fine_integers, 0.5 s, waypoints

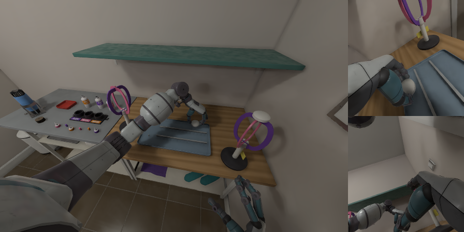R 403 -78 126, 61 79 8, 39 -39 83, 119, tips 21 -14 152, 30 130 154, 6 130 154. L 781 127 59, 0 -2 -100, -28 96 -2, 49, tips 21 -20 154, 34 -90 155, 9 -90 154. Base. Head 24 41. Camera 214 34 598, 69 31 -66, 41 -91 0
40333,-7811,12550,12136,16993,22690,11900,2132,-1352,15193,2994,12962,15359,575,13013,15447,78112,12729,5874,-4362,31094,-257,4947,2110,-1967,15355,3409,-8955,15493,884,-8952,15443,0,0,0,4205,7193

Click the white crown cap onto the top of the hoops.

40332,-7810,12543,12137,16993,22690,11900,2126,-1344,15195,2996,12954,15362,572,13005,15449,67185,21531,18110,-8330,28043,-509,3519,2133,-2582,15323,3377,-8652,15454,879,-8672,15363,-5,10,1,4188,7191
